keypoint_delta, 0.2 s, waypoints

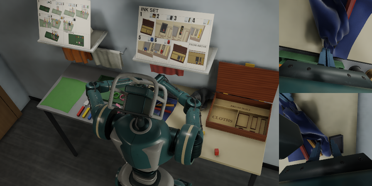R -44 1449 1226, 9 97 21, 39 -23 89, 33. L -204 1495 1231, 0 100 -1, -40 -1 -92, 2. Base. Camera 1512, -11 75 65, 99 15 0

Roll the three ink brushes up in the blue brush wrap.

R495499492499502481495504496 L499500500501499497505499505 B500500500
